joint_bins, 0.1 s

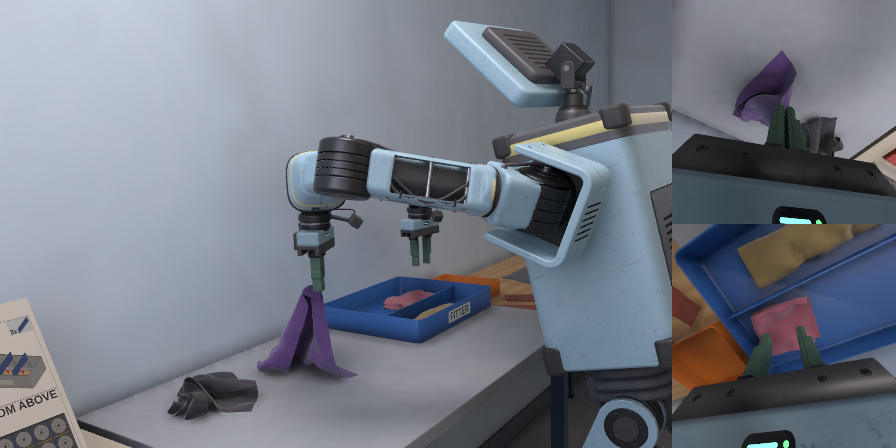R joints 98 38 -88 73 -94 88 -134, 573 -287 141, -1 0 -100, 19 98 0, 35. L joints 124 49 -115 100 -78 79 -113, 482 286 200, 0 0 -100, -35 94 0, 2. Torso joints 494. Base. Camera -447 1428 534, 60 -79 -14, -80 -60 -5

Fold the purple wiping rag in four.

128 128 128 128 128 128 128 81 128 126 127 128 128 127 129 0 128 128 131 128
